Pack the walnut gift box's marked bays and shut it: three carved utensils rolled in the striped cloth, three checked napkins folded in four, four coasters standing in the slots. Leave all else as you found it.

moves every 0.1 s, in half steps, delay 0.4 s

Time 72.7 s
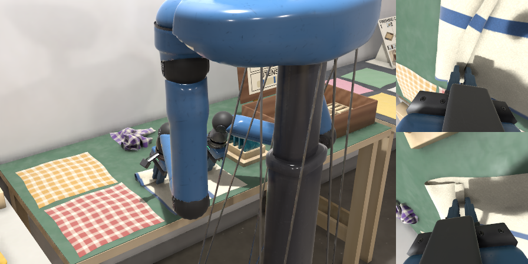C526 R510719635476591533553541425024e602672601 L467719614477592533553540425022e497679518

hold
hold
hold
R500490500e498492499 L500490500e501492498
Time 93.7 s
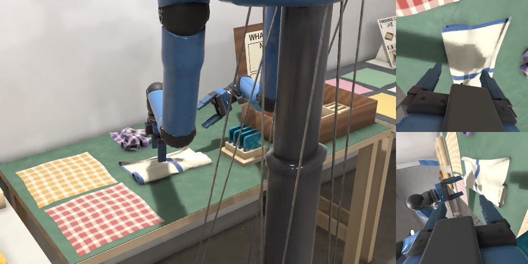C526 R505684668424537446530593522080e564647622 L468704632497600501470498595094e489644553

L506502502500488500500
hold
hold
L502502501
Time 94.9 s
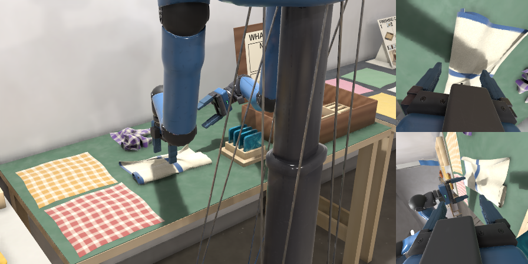C526 R505684668424537446530593522080e564647622 L473708633500600500443500582094e489643555

L501528503
L502526501
L502522501
L502516501
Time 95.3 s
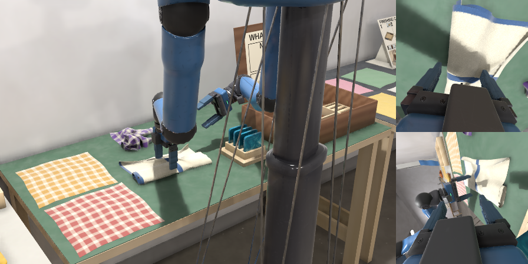C526 R505684668424537446531593522080e564647622 L474714634500600499446500584094e489643557

L502510501
hold
hold
hold
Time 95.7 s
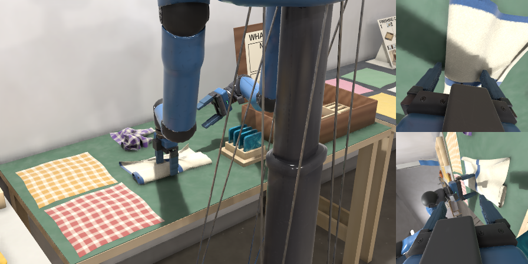C526 R505684668424537446530593522080e564647622 L474720635500600500447500585094e489642559

L500500500500500500496
hold
hold
L500498500500500500496
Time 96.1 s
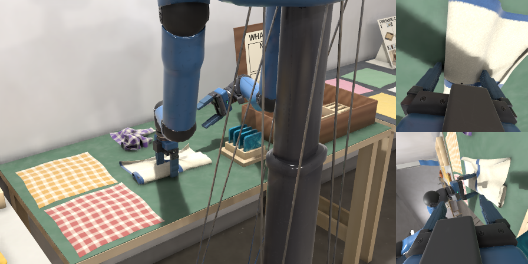C526 R505684668424537446530593522080e564647622 L475721635500600500447500585094e489642559

hold
L501500498500500500496
hold
L500500500500500500496
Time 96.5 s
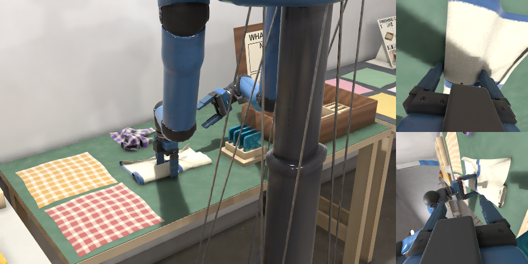C526 R505684668424537446530593522080e564647622 L475722635500600500447500585086e489642559

hold
hold
hold
hold
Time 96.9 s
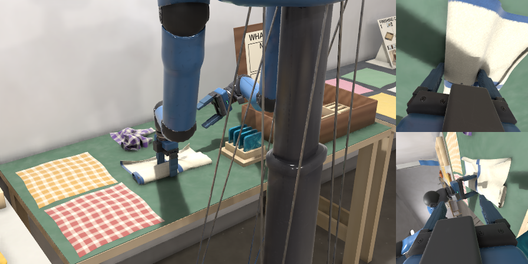C526 R505684668424537446530593522080e564647622 L475722635500600500447500585078e489642559

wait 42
L500500500500500500496
hold
hold
hold
hold
hold
hold
L500498500500500500496
hold
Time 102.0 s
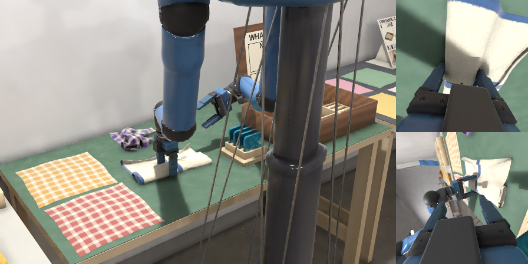C526 R505684668424537446530593522080e564647622 L474722635500600500447500585078e489642559

L501500498
hold
hold
hold
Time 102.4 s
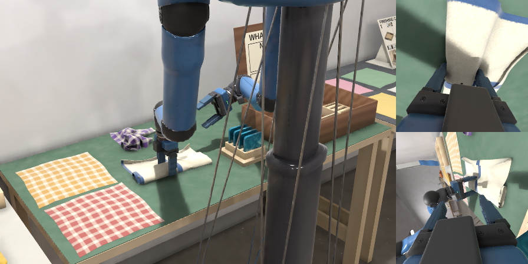C526 R505684668424537446530593522080e564647622 L474721635500600500447500585070e489642559

hold
hold
hold
hold
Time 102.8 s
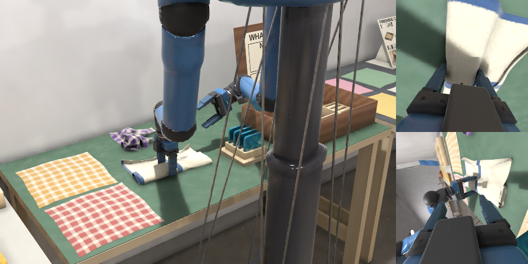C526 R505684668424537446530593522080e564647622 L475721635500600500447500585070e489642559

hold
hold
hold
hold
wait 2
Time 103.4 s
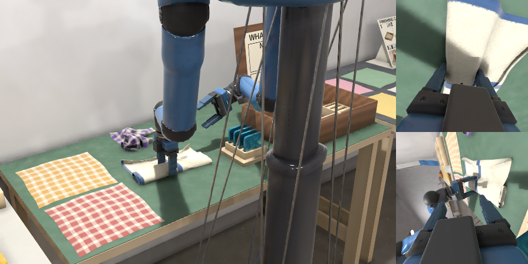C526 R505684668424537446530593522080e564647622 L475722635500600500447500585070e489642559

hold
hold
hold
hold
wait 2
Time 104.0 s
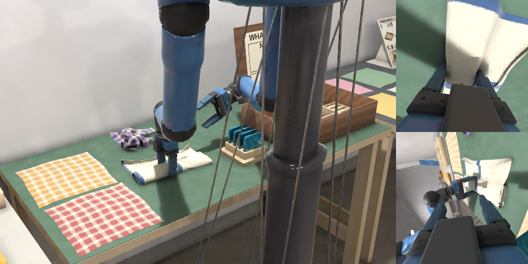C526 R505684668424537446530593522080e564647622 L475722635500600500447500585070e489642559

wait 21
L500500500500500500496
hold
hold
hold
L500498500500500500496
L500498500500500500496
L500500500
hold
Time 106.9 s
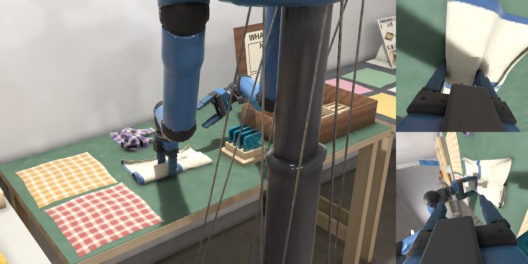C526 R505684668424537446530593522080e564647622 L475722635500600500447500585068e489642559

hold
hold
hold
hold
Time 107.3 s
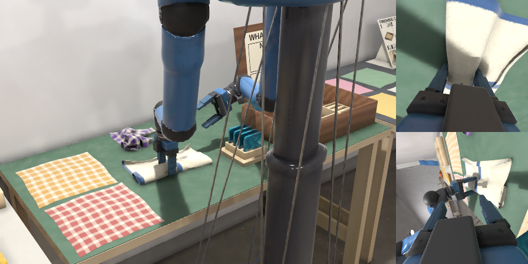C526 R505684668424537446530593522080e564647622 L474721635500600500447500585062e489642559

hold
hold
hold
hold
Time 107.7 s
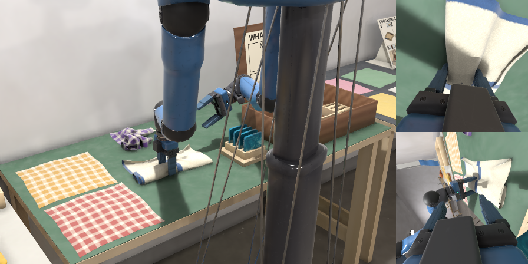C526 R505684668424537446530593522080e564647622 L474721635500600500447500585062e489642559

hold
hold
hold
hold
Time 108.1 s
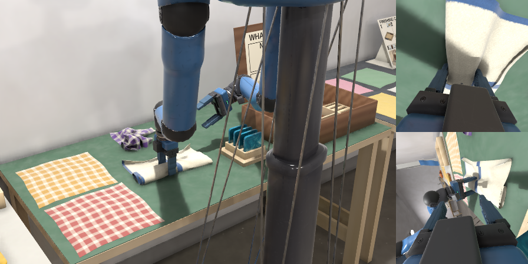C526 R505684668424537446530593522080e564647622 L474721635500600500447500585062e489642559

hold
hold
hold
hold
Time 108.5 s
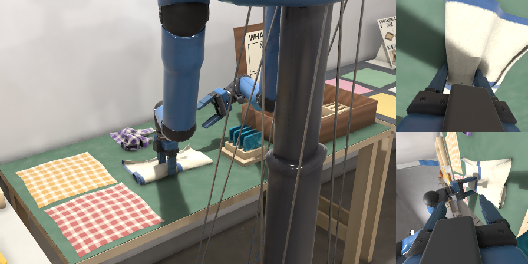C526 R505684668424537446530593522080e564647622 L474721635500600500447500585062e489642559

hold
hold
hold
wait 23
L500500500500500500496
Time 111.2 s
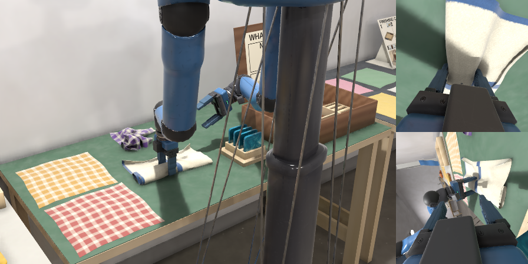C526 R505684668424537446530593522080e564647622 L474721635500600500447500585062e489642559

hold
hold
L501500498500500500505
L501500498500500500505
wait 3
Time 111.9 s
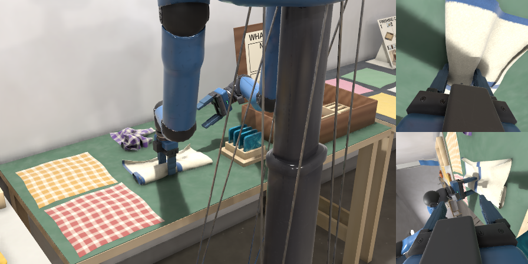C526 R505684668424537446530593522080e564647622 L474722635500600500447500585058e489642559

L500500500500500500496
hold
L500500500500500500496
hold
